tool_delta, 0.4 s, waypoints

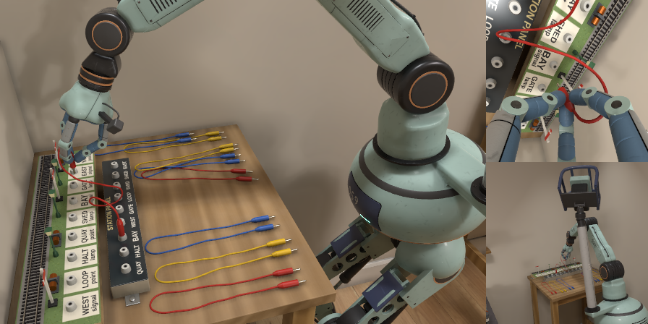R -327 472 737, -40 90 -15, -87 -43 -25, 6, tips 0 -10 145, 11 5 146, -10 5 145. Base. Camera 612, 0 55 83, 100 0 0

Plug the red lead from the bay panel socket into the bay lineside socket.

R498495545499500500494t500508496i488494493m513494492 B500500500
